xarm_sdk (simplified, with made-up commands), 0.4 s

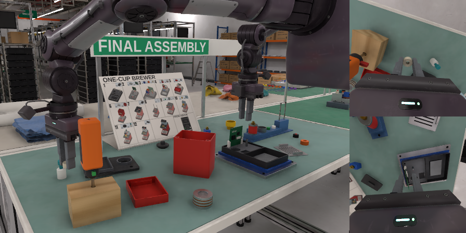R 360 -37 140, 0 0 -100, -99 10 0, 23. L 428 576 93, 1 0 -100, 99 17 1, 25. Base. Camera -271 778 374, 77 -60 -23, -61 -79 1
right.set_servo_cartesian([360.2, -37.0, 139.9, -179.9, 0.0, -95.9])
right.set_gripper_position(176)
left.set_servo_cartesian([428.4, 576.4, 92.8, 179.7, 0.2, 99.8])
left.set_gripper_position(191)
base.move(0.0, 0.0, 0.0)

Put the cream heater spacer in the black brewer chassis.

right.set_servo_cartesian([330.0, -141.3, 117.6, -180.4, 0.0, -111.8])
right.set_gripper_position(448)
left.set_servo_cartesian([421.9, 530.2, 142.8, 180.0, 0.2, 92.5])
left.set_gripper_position(123)
